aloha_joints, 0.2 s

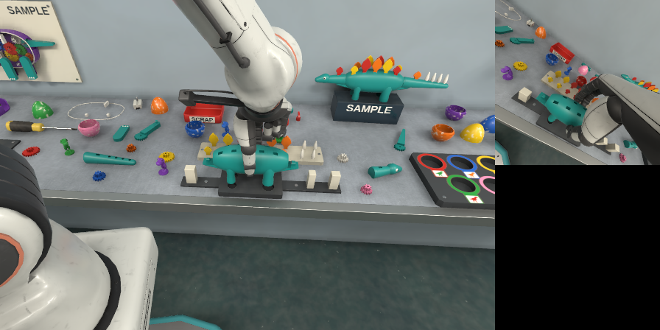R joints 60 3 139 58 34 -115, 367 -299 87, -1 0 -100, 98 -18 -1, 51, tips 22 30 176, 34 102 178, 9 102 178, -14 60 79, -31 59 72. Torso joints 504. Base. Camera -129 -230 491, 76 -9 -65, -12 -99 1
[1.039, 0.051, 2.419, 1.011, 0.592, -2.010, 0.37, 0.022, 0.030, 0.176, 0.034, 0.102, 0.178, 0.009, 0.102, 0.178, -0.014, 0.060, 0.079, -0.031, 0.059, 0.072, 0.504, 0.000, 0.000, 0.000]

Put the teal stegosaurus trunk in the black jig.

[1.040, 0.058, 2.419, 1.024, 0.590, -2.025, 0.26, 0.023, 0.055, 0.171, 0.033, 0.091, 0.175, 0.008, 0.088, 0.174, -0.014, 0.060, 0.079, -0.031, 0.059, 0.072, 0.504, 0.000, 0.000, 0.000]
